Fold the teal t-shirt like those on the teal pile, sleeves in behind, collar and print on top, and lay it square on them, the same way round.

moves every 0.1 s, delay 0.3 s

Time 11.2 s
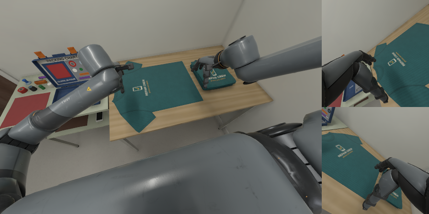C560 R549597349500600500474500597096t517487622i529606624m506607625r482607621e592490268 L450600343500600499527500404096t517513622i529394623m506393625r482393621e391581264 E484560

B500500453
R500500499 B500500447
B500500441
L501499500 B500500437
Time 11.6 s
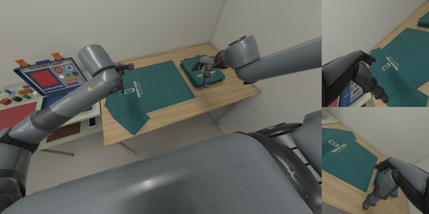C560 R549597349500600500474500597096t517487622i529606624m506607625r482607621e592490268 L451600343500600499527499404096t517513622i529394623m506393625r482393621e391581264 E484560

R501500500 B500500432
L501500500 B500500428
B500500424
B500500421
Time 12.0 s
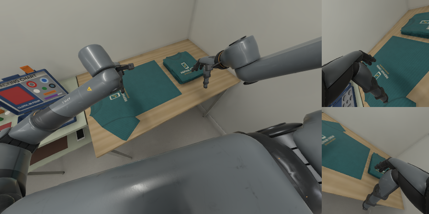C560 R549597349500600500474500597096t517487622i529606623m506607625r482607621e592490268 L451600343500600499527499404096t517513622i529394623m506393625r482393621e391581264 E484560

R501499499 B500500419
B500500418
B500500417
B500500416
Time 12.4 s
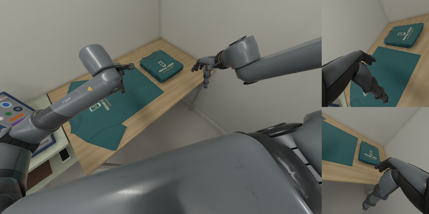C560 R550597349500600500474500597096t517487622i529606623m506607625r482607621e592490268 L451600343500600499527499404096t517513622i529394623m506393625r482393621e391581264 E484560

B500500415
B500500416
B500500417
B500500420
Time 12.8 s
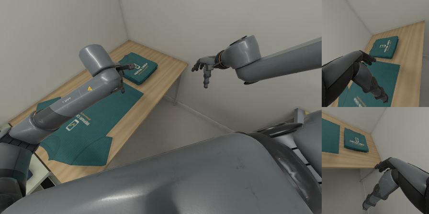C560 R550597349500600500474500597096t517487622i529606623m506607625r482607621e592490268 L451600343500600499527499404096t517513622i529394623m506393625r482393621e391581264 E484560

B500500422
B500500426
B500500429
R499500500 B500500433
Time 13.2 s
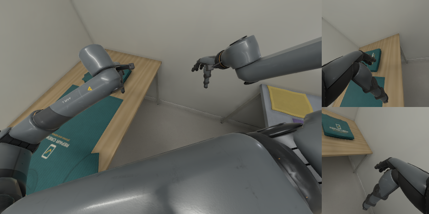C560 R550597349500600500474500597096t517487622i529606623m506607625r482607621e592490268 L451600343500600499527499404096t517513622i529394623m506393625r482393621e391581264 E484560

B500500437
B500500443
B500500449
B500500455
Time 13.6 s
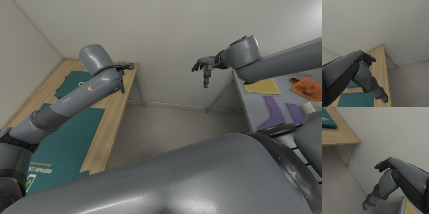C560 R550597349500600500474500597096t517487622i529606623m506607625r482607621e592490268 L451600343500600499527499404096t517513622i529394623m506393625r482393621e391581264 E484560

B500500461
L499500499 B500500467
R499500500 B500500474
L499500500 B500500481
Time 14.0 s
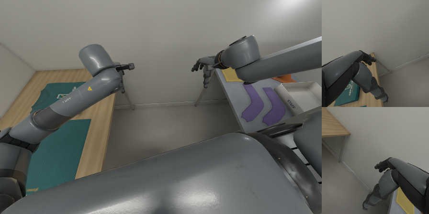C560 R550597349500600500474500597096t517487622i529606624m506607625r482607621e592490268 L451600343500600499527499404096t517513622i529394623m506393625r482393621e391581264 E484560

R499500500 B500500488
R498499500 L498500500 B500500494
B504500499
B514500500
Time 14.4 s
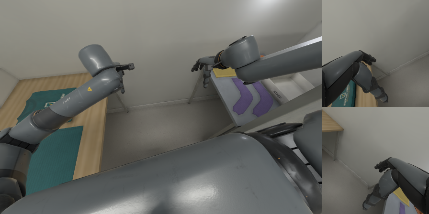C560 R549597349500600500474500597096t517487622i529606624m506607625r482607621e592490268 L451600343500600499527500404096t517513622i529394623m506393625r482393621e391581264 E484560

B525500501
B536500501
R499503506 B546500501
L499502504 B553500500
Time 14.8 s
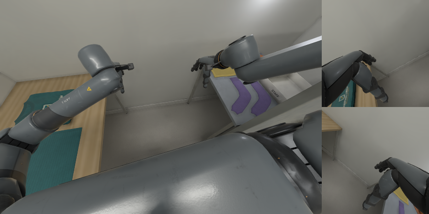C560 R549597350500600500474500597096t517487622i529606624m506607625r482607621e592490270 L450599343500600500527500404096t517513622i529394623m506393625r482393621e391581265 E484560

B559500500
B562500500
B564500500
B564500500
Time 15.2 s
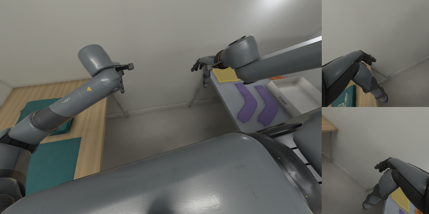C560 R549597349500600500474500597096t517487622i529606624m506607625r482607621e592490268 L450600343500600500527500404096t517513622i529394623m506393625r482393621e391581264 E484560

B562500500
B557500500
B550500500
B542500500
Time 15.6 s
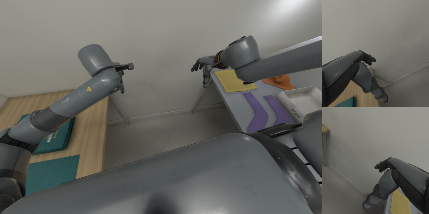C560 R549597349500600500474500597096t517487622i529606624m506607625r482607621e592490268 L450600343500600499527500404096t517513622i529394623m506393625r482393621e391581264 E484560

B532500500
B522500500
B510500500
B502500502
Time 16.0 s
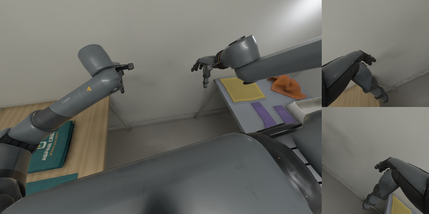C560 R549597349500600499474501597096t517487622i529606623m506607625r482607621e592490267 L450600343500600499527499404096t517513622i529394623m506393625r482393621e391581263 E484560

B500500507
B501500515
B502500524
L498502502 B503500531
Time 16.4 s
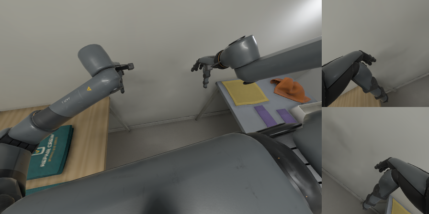C560 R549597349500600499474501597096t517487622i529606623m506607625r482607621e592490267 L450600343500600499527499404096t517513622i529394623m506393625r482393621e391581263 E484560

R498501502 B504500537
R498500500 B505500543
L499499498 B505500549
L499499499 B505500555
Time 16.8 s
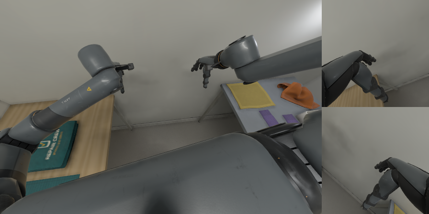C560 R549597349500600500474500597096t517487622i529606623m506607625r482607621e592490268 L450600343500600499527500404096t517513622i529394623m506393625r482393621e391581264 E484560

B506500560
B507500565
R499500501 B507500569
L499500500 B507500573
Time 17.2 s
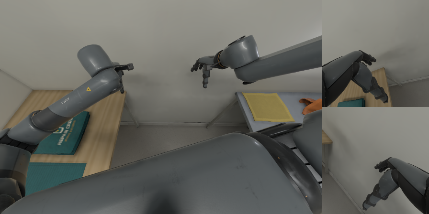C560 R549597349500600500474500597096t517487622i529606623m506607625r482607621e592490269 L450600343500600499527500404096t517513622i529394623m506393625r482393621e391581264 E484560

R499499499 B508500577
B508501580
B508501582
R499500500 B508501583
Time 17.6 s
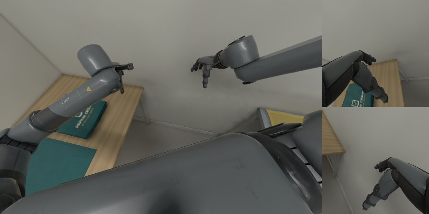C560 R549597349500600500474500597096t517487622i529606623m506607625r482607621e592490268 L450600343500600499527499404096t517513622i529394623m506393625r482393621e391581263 E484560

B509501584
B509501585
L499500499 B508501584
B508501583
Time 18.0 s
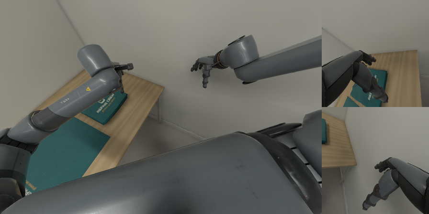C560 R549597349500600500474500597096t517487622i529606623m506607625r482607621e592490268 L450600343500600499527499404096t517513622i529394623m506393625r482393621e391581263 E484560

B508501581
B508501579
B508501576
B507501572
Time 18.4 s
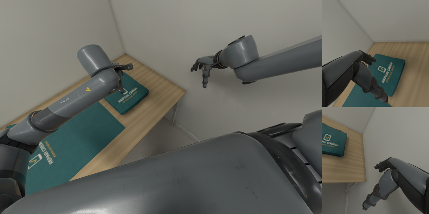C560 R549597349500600500474500597096t517487622i529606623m506607625r482607621e592490268 L450600342500600499527499404096t517513622i529394623m506393625r482393621e391581263 E484560

B507501568
B506501563
L501499499 B506501558
R501500499 B505501552
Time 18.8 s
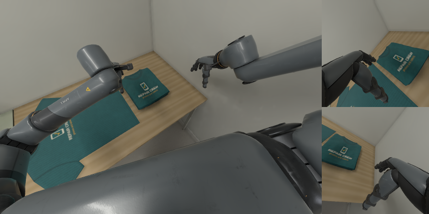C560 R549597349500600500474500597096t517487622i529606623m506607625r482607621e592490268 L450600342500600499527499404096t517513622i529394623m506393625r482393621e391581263 E484560

L501500500 B505500547
B504500541
L501500500 B503500535
B503500529
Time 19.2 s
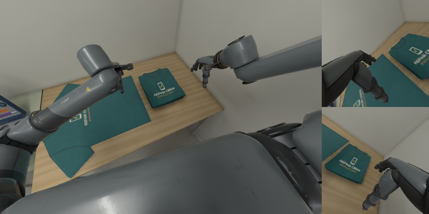C560 R549597349500600500474500597096t517487622i529606623m506607625r482607621e592490269 L450600343500600499527499404096t517513622i529394623m506393625r482393621e391581263 E484560

R501499499 B502500522
L501499500 B501500514
R502500499 L502499500 B501500507
hold
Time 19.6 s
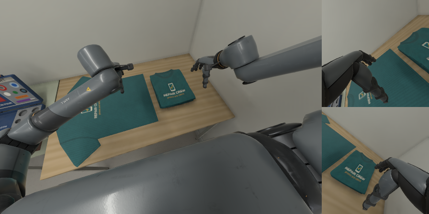C560 R549597349500600500474500597096t517487622i529606623m506607625r482607621e592490269 L450600343500600499527499404096t517513622i529394623m506393625r482393621e391581263 E484560

R501500500
hold
hold
hold
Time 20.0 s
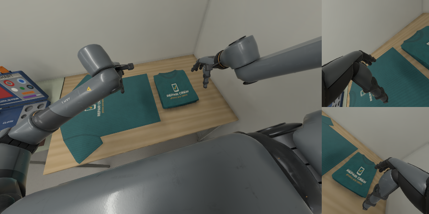C560 R549597349500600500474500597096t517487622i529606623m506607625r482607621e592490268 L450600343500600499527500404096t517513622i529394623m506393625r482393621e391581264 E484560

E510497
E535491
E563484
E581480
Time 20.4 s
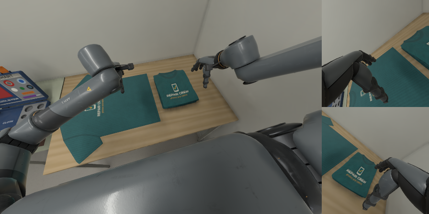C560 R549597349500600500474500597096t517487622i529606623m506607625r482607621e592490268 L450600343500600499527500404096t517513622i529394623m506393625r482393621e391581264 E484560

E576481
E552487
hold
hold
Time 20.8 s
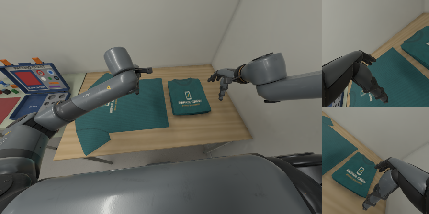C557 R573598335500600500495500600096t517487622i529606623m506607625r482607621e597491247 L475600350500600499506500400096t517513622i529394623m506393625r482393621e400582285 E497557

hold
hold
hold
hold
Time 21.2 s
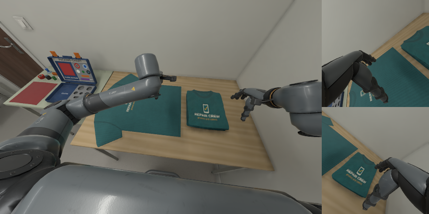C554 R590599320500600500513500599096t517487622i529606623m506607625r482607621e598492228 L496601351500600500488500401096t517513622i529394623m506393625r482393621e411583301 E507554

L493503500t500498501i500502501m500503500r500503500
L486506501t500492502i499508501m500508500r501508500
L481508502t500489501i499511501m500512500r501512500
L477509502t500492501i499506500m500511500r501511500
L473511503t500495500i500504500m500505500r500505500
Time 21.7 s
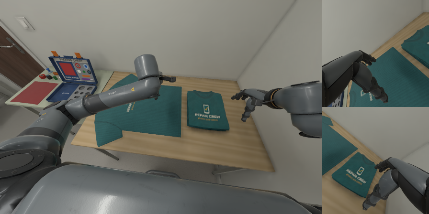C554 R590599319500600500514500599096t517487622i529606623m506607625r482607621e598492228 L494602351500600499488499401096t517512622i529395624m506395625r482395621e410583301 E507554

L471512503t500499500i500501500m500501500r500503500
L469513503t500491501i500506501m500502500
L467514503t500498500i500502500
L464515503t500493501i500504501e474490474
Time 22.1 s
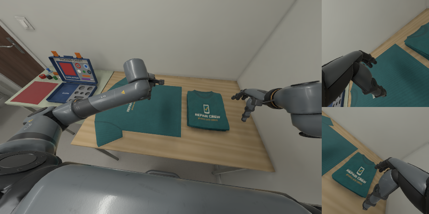C554 R590599319500600500514500599096t517487622i529606623m506607625r482607621e598492228 L484607353500600499488499401080t517502624i528405625m506406625r483406621e402583294 E507554

L462516504t500485500i499508500m500505500e474487473
L460517504t500502500i500500499m500499500
L459518504t500506499i500497499m500499500
L458518504
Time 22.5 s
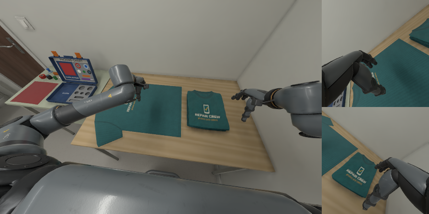C554 R590599319500600500514500599096t517487622i529606623m506607625r482607621e598492228 L469613354500600499488499401071t517496624i528409625m506408625r483407621e391581284 E507554

L456519504501500500500
L455519505
L456519505
L456519504e490482482
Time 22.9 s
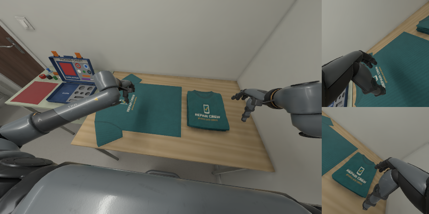C554 R590599319500600500514500599096t517487622i529606623m506607625r482607621e598492228 L451621356500600499487499401074t517498624i528408625m506408625r483407621e382575271 E507554

L455519504
L456519505
L457519505
L457518504
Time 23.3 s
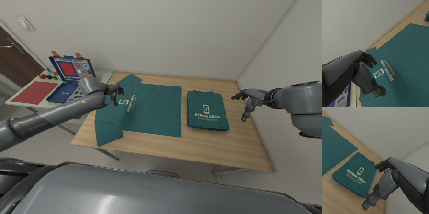C554 R590599319500600500514500599096t517487622i529606623m506607625r482607621e598492228 L431630358500600500487500401075t517499624i528408625m506408625r483407621e376568262 E507554

L458518504
L460517504
L462516504
L463516503
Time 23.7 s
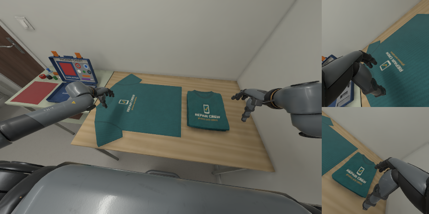C554 R590599319500600500514500599096t517487622i529606623m506607625r482607621e598492228 L412638360500600500487500401075t517499624i528408625m506408625r483407621e374563257 E507554

L465515503501501500500
L468513504
L471512503
L474511503
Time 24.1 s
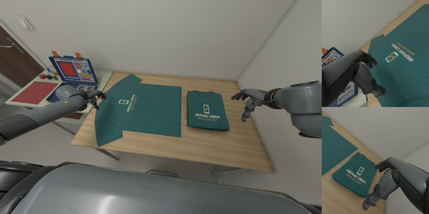C554 R590599319500600500514500599096t517487622i529606623m506607625r482607621e598492228 L395645361500600500487500401075t517499624i528408625m506408625r483407621e374562257 E507554

L477510503
L480509502
L484507501
L491504500
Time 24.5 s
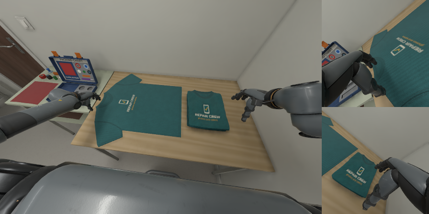C554 R590599319500600500514500599096t517487622i529606623m506607625r482607621e599492228 L382650363500600500486500401075t517499624i528408625m506408625r483407621e374562259 E507554

hold
hold
hold
hold
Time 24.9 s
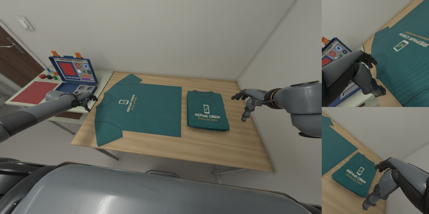C554 R590599319500600500514500599096t517487622i529606623m506607625r482607621e599492228 L377653363500600500486500401075t517499624i528408625m506408625r483407621e375563261 E507554

R501501501
R501502502501501501500
R502503503502502503500
R504504505502503504500
R506506506502503505500
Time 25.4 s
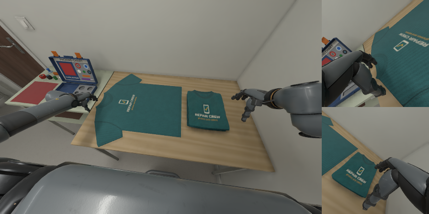C554 R590599319500600500514500599096t517487622i529606623m506607625r482607621e599492228 L377653363500600500486500401075t517499624i528408625m506408625r483407621e375563261 E507554

R506508507503504506500e518517499
R506510508504505506500e521522499
R507514508504505507500e523527498
R508518508503506508500e524532498
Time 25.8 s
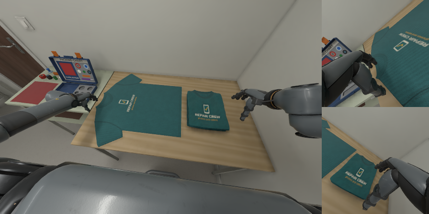C554 R592601321494600503518498598096t517487622i529606623m506607625r482607621e605497228 L377653363500600500486500401075t517499624i528408625m506408625r483407621e375563261 E507554

R507521508503507509500e525536498
R505525508503507509500e524540498
R503528508503507508500
R501530508503507507500
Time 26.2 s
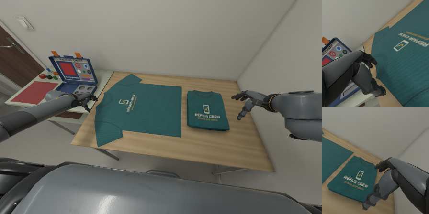C554 R594607325484598509526495596096t517487622i529606623m506607625r482607621e614508227 L377653363500600500486500401075t517499624i528408625m506408625r483407621e375563261 E507554

R497531509504506505500
R493532511504505503500 L500500500
R488531512503503500500e508556504
R484528514502502497500e503554508 Le500500501
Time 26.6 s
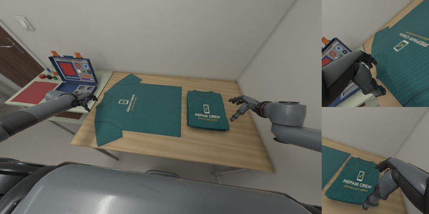C554 R595619329473595515537495593096t517487622i529606623m506607625r482607621e624527226 L377653363500600500486500401075t517499624i528408625m506408625r483407621e375563260 E507554

R479525515502501495500e498555510
R474523515501499494500e493555512
R470522513499498493500e488555514
R466520512498497493500e484552516
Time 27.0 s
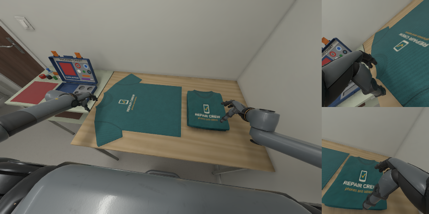C554 R590633334474594521542492591096t517487622i529606623m506607625r482607621e627552228 L377653363500600500486500401075t517499624i528408625m506408625r483407621e375563261 E507554

R462517511497497493500e480549518
R459514509497496494500e477544519
R458511507496495494500e475540518
R458509505496495494500e473536518
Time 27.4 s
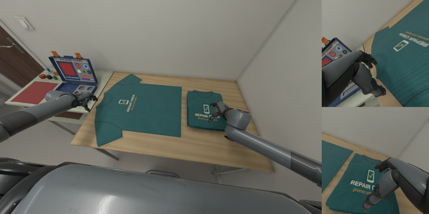C554 R578643340482597519538489592096t517487622i529606623m506607625r482607621e623576234 L377653363500600500486500401075t517499624i528408625m506408625r483407621e375563261 E507554

R458506503496495495500e472531518
R459503501495494496500e472526516
R461501500495494496500e472522515
R464499499496494496500e474519514
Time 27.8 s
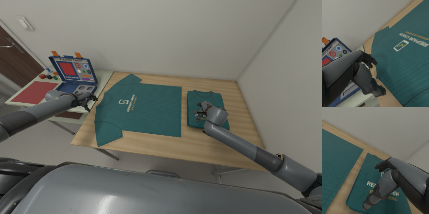C554 R560649343490599512530491595096t517487622i529606623m506607625r482607621e612594242 L377653363500600500486500401075t517499624i528408625m506408625r483407621e375563261 E507554

R468498499497494497500e477516512
R473498498497495497500e480512510
R478497498498496498500e483509508
R483497498498497498500e487506506
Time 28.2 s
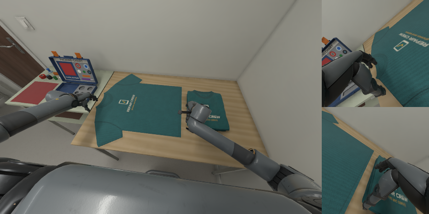C554 R543649343496600505521496598096t517487622i529606623m506607625r482607621e600604249 L377653363500600500486500401075t517499624i528408625m506408625r483407621e375563261 E507554

R488498498499498499500e491504504
R494498499e495502502
R499499500500499500500
R500500500
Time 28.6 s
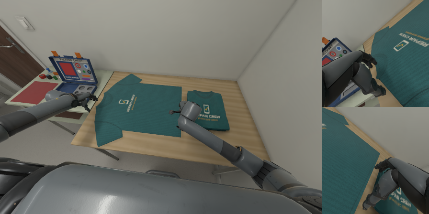C554 R533648343500600501515500599096t517487622i529606623m506607625r482607621e592608253 L377653363500600500486500401075t517499624i528408625m506408625r483407621e375563261 E507554

hold
hold
R500504500t500503501i500497501m500497500r500497500 L500503500
R500508500t500508502i499492501m500491500r501491500 L500507500
